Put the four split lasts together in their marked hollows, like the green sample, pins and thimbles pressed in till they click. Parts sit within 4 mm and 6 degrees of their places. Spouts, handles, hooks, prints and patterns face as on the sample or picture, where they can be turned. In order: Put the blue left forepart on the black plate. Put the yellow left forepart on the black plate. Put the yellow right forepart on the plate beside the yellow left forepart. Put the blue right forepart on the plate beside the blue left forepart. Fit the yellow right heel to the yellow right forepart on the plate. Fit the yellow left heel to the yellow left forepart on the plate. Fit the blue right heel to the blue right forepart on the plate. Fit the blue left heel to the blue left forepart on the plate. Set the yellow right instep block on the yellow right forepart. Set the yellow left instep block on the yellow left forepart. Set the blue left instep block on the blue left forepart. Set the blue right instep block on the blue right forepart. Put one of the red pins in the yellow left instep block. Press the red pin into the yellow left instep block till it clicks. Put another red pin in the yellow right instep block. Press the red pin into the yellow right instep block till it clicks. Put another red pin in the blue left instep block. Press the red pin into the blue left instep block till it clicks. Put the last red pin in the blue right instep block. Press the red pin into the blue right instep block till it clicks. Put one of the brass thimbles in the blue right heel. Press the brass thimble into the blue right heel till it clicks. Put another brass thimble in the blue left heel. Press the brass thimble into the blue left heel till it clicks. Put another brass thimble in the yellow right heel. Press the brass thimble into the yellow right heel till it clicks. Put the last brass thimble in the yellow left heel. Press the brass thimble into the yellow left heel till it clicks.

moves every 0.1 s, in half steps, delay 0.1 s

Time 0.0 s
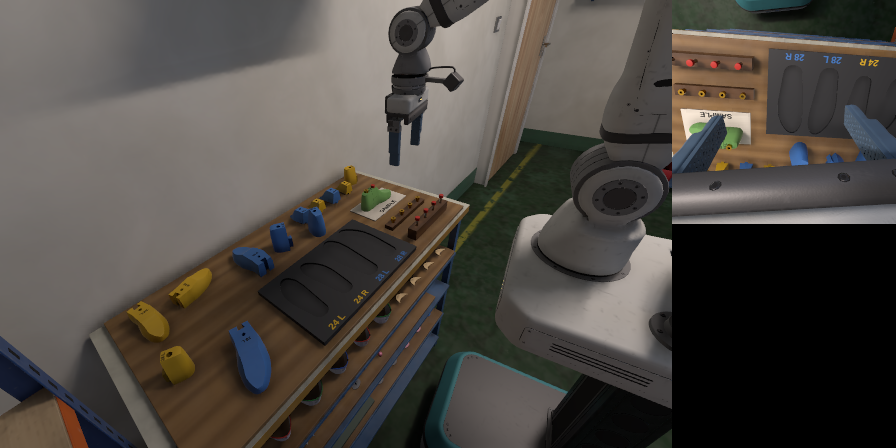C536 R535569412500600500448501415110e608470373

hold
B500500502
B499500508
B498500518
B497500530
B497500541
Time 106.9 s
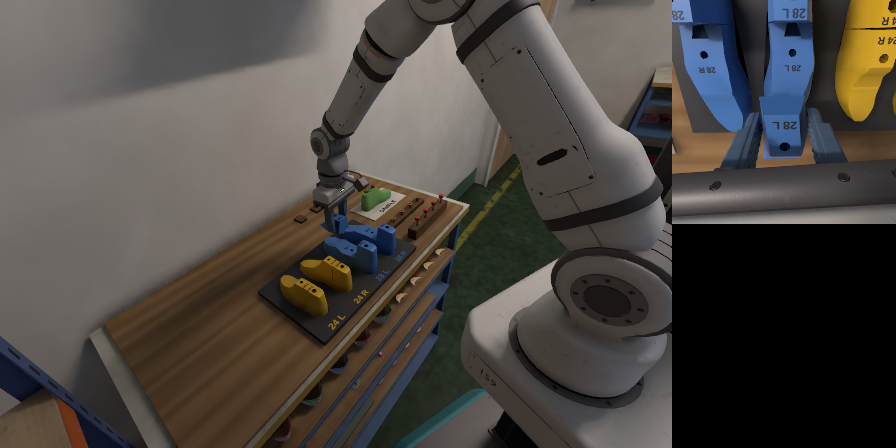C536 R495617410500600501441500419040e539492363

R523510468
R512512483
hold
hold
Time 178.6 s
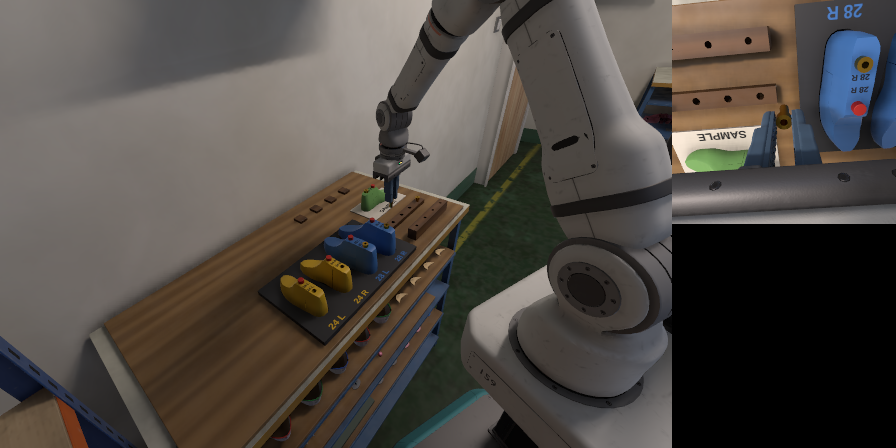C536 R527611429501600501435501424013e556487367

R427482396
R425486396
R427490394
R428496397
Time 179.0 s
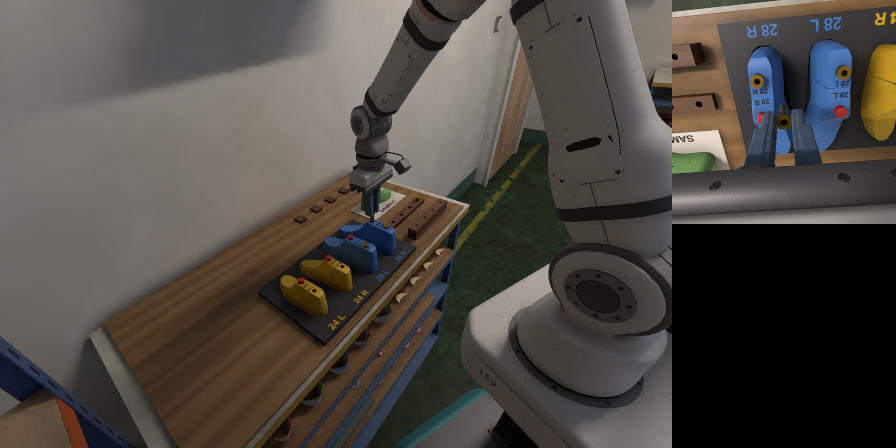C536 R512607406501600501435501424013e551482354

R432504404497500501500
R439510415
R452516434
R465522451
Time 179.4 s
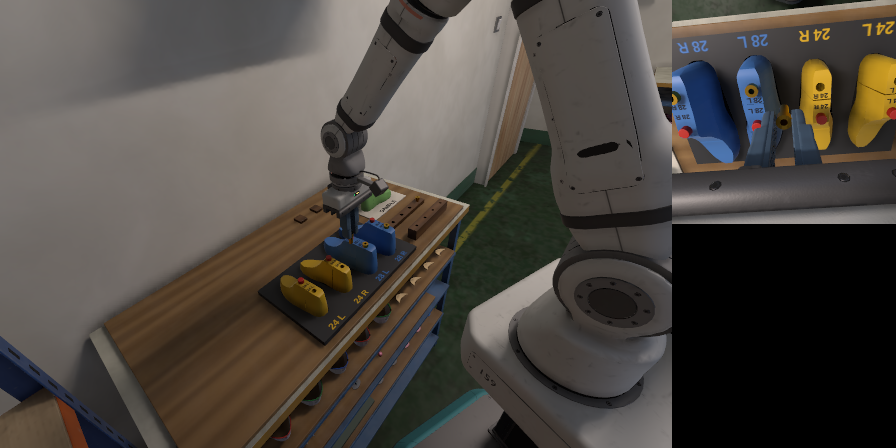C536 R499608387500600500435500424013e545482346

R480524472
R489520488
R497510497
hold
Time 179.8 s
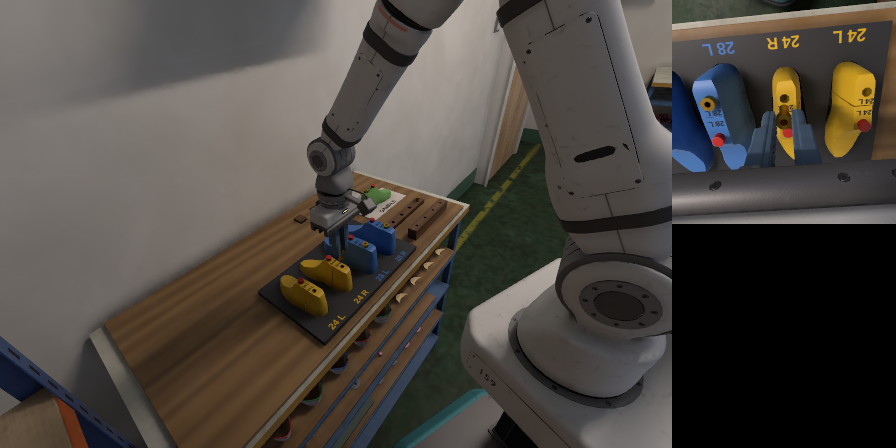C536 R495613381500600500435500424013e542483346

hold
hold
R503508499
R503518497
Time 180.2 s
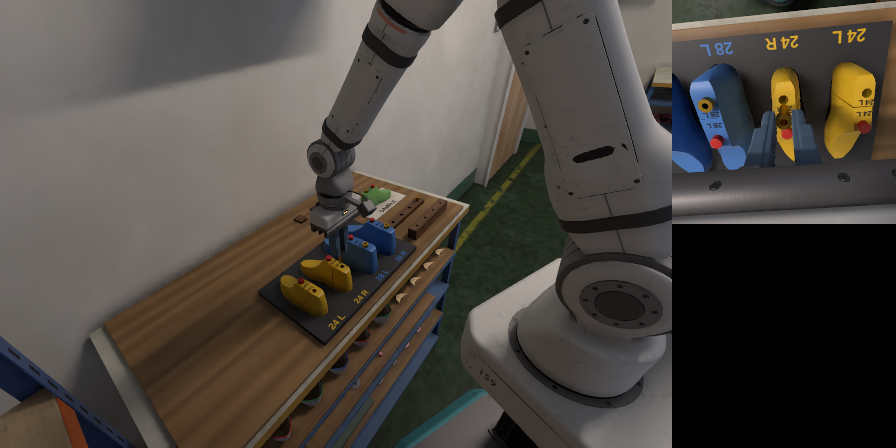C536 R495613381500600500435500424013e542483346

R503522497
R503520499
R502518501
R499518502
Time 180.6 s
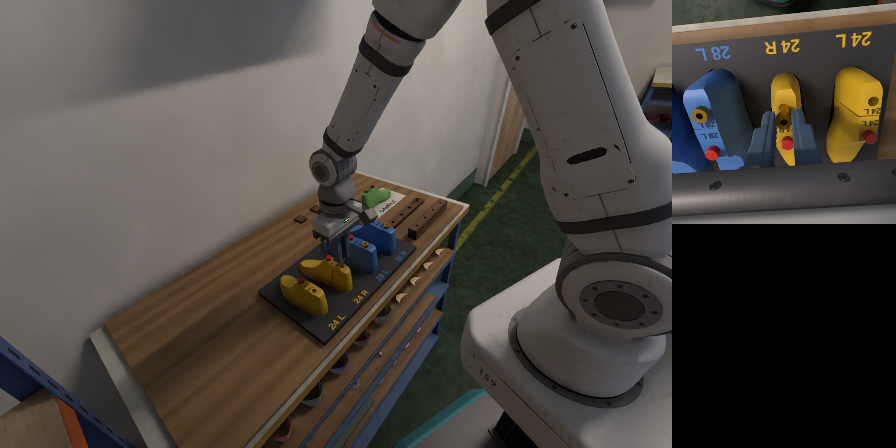C536 R495618381500600500435500424013e539485348

R500520500
R500518500
R500516500
R500512500
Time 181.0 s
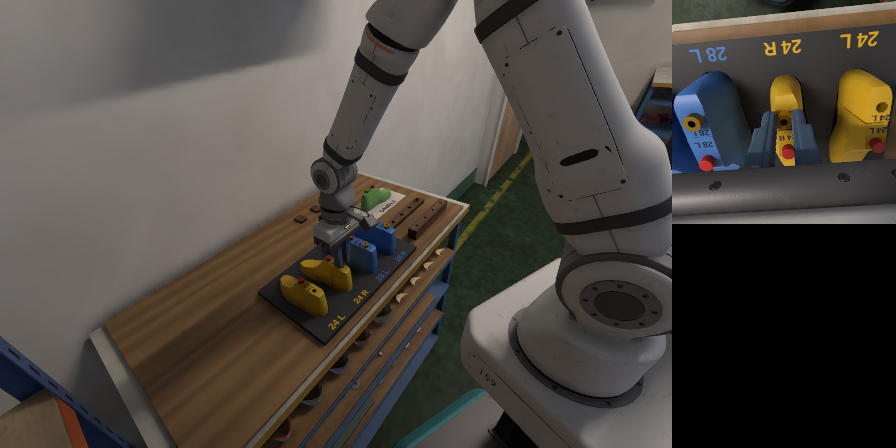C536 R495622381500600500435500424013e537487350

R500508500
hold
hold
R501502498500500500520
R501500498
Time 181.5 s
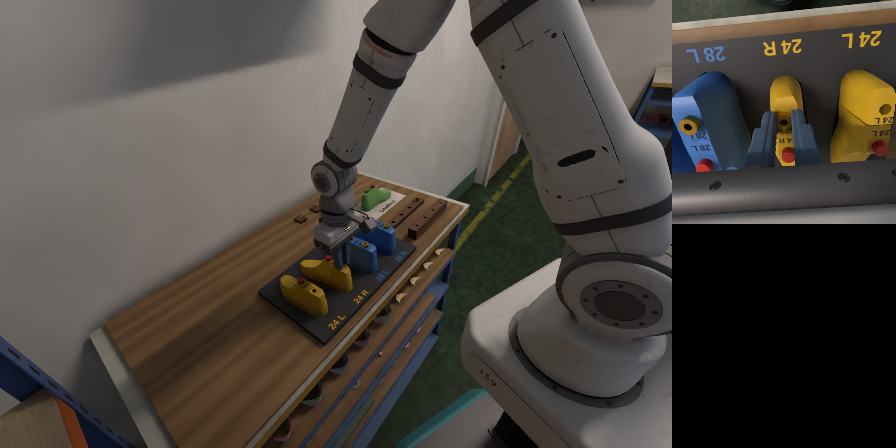C536 R495622381500600500435500424013e537487350

hold
R500498500
R499490502
R501484503
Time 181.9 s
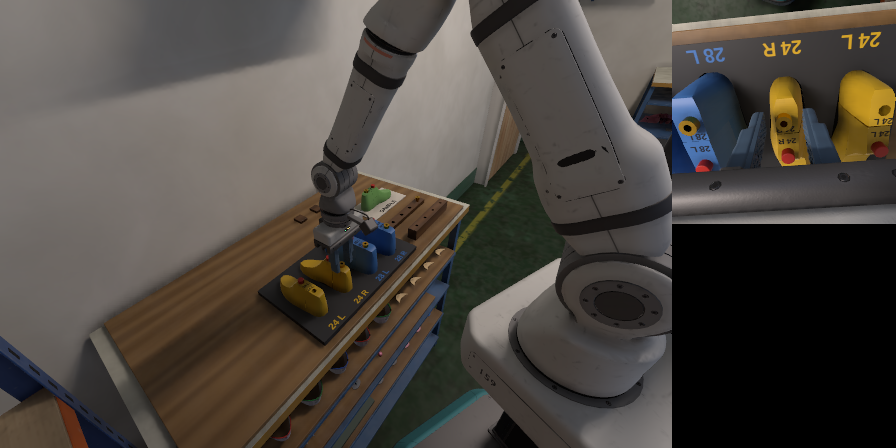C536 R495622381500600500435500424033e537487350

R508484509
R516490516
R517500518
R513510517
